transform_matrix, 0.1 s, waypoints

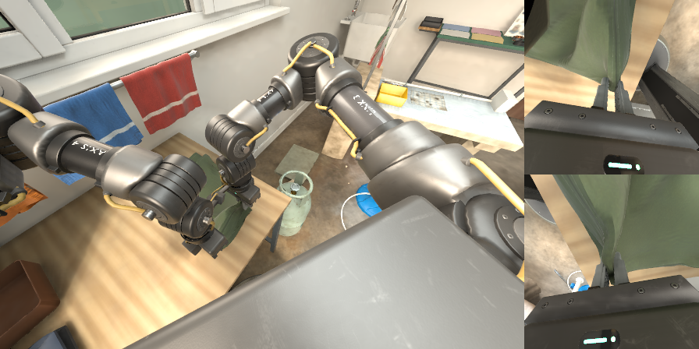R 397 -93 83, 0 0 -100, 88 48 0, 10. L 304 35 102, 0 0 -100, -88 -48 0, 13. Base. Head -25 53. Camera 118 -32 612, 55 -26 -79, -42 -91 0
right matrix: -0.483 0.875 -0.002 0.397 0.875 0.483 -0.003 -0.093 -0.002 -0.003 -1.000 0.083; gripper: 0.010
left matrix: 0.482 -0.876 -0.002 0.304 -0.876 -0.482 0.001 0.035 -0.002 0.001 -1.000 0.102; gripper: 0.013
base: 0.000 0.000 0.000
head: -0.436 0.918

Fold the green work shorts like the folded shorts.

right matrix: -0.483 0.876 0.000 0.397 0.876 0.483 0.002 -0.093 0.002 0.001 -1.000 0.118; gripper: 0.006
left matrix: 0.479 -0.878 0.000 0.304 -0.878 -0.479 -0.001 0.035 0.001 0.001 -1.000 0.137; gripper: 0.007
base: 0.000 0.000 -0.001
